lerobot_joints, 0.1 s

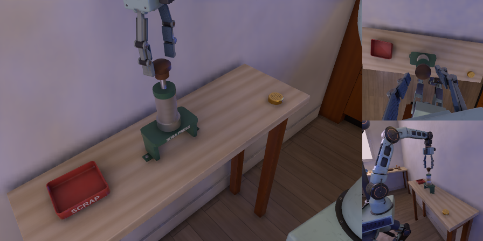R joints -31 20 -8 71 3 90 173, 484 219 281, 0 0 -100, 52 -86 0, 77. Torso joints 228. Base. Camera -41 432 597, 67 -32 -67, -49 -87 -8
{"j1.pos": -31.5, "j2.pos": 20.0, "j3.pos": -8.3, "j4.pos": 70.7, "j5.pos": 2.9, "j6.pos": 89.7, "j7.pos": 172.6, "grip.pos": 55, "t1.pos": 228.4, "forward.pos": 0.0, "left.pos": 0.0, "turn_left.pos": 0.0}

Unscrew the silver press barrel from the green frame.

{"j1.pos": -31.8, "j2.pos": 19.8, "j3.pos": -8.3, "j4.pos": 78.1, "j5.pos": 2.9, "j6.pos": 82.6, "j7.pos": 172.5, "grip.pos": 52, "t1.pos": 228.4, "forward.pos": -0.1, "left.pos": -0.1, "turn_left.pos": 0.0}
